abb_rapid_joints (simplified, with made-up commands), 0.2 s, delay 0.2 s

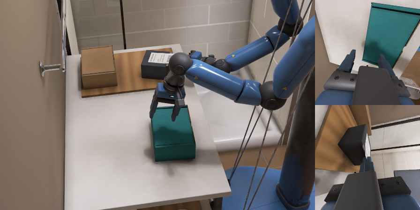R joints 2 -31 99 -100 -46 23, 349 -385 941, 66 -74 -14, 10 -10 99, 1. L joints -26 15 100 -4 -99 -77, 530 11 1002, 27 -6 -96, -94 20 -28, 70. Torso joints 792. Base. Camera 866 1162 2057, -20 -74 -64, -96 29 -3
T_ROB_R: MoveAbsJ [2.2,-31.4,99.4,-99.9,-46.4,22.5], v10, fine, tool0;
T_ROB_R: g_MoveTo 0.8;
T_ROB_L: MoveAbsJ [-26.1,15.2,99.8,-3.7,-99.3,-77.3], v10, fine, tool0;
T_ROB_L: g_MoveTo 69.6;
Set_torso [791.8];
Set_base [0.0,0.0,0.0];

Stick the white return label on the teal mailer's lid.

T_ROB_R: MoveAbsJ [2.2,-32.2,101.6,-97.9,-46.0,20.3], v50, fine, tool0;
T_ROB_R: g_MoveTo 0.0;
T_ROB_L: MoveAbsJ [-26.1,15.3,99.8,-3.7,-99.3,-77.4], v10, fine, tool0;
T_ROB_L: g_MoveTo 61.6;
Set_base [-0.1,0.0,0.0];
